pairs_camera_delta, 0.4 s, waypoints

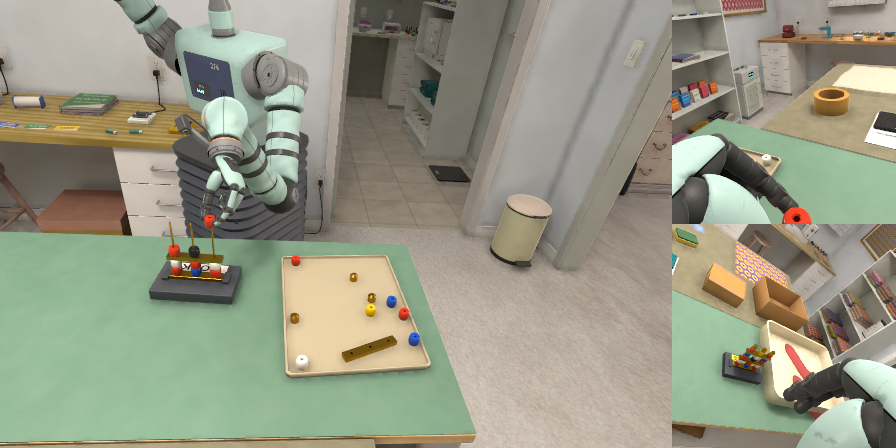R -506 -473 786, -9 84 53, -56 40 -73, 81, tips 13 -10 103, 18 89 104, 3 90 105. L -217 -10 689, -44 90 -5, -81 -37 46, 7, tips 13 -25 104, 13 -53 105, 6 -38 54. Base. Camera 536, 9 -84 -53

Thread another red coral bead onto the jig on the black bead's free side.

R: position x=+0 y=+0 z=+0 rotation rx=+0.2 ry=+0.0 rz=-0.1 | L: position x=-4 y=+40 z=+25 rotation rx=-0.1 ry=-0.2 rz=-0.3 grip=-7 thumb thumb_x=-1 thumb_y=-7 thumb_z=-2 index index_x=+1 index_y=+6 index_z=-1 middle middle_x=+0 middle_y=+0 middle_z=+0 | base forward=+0 left=+0 turn_left=+0.0
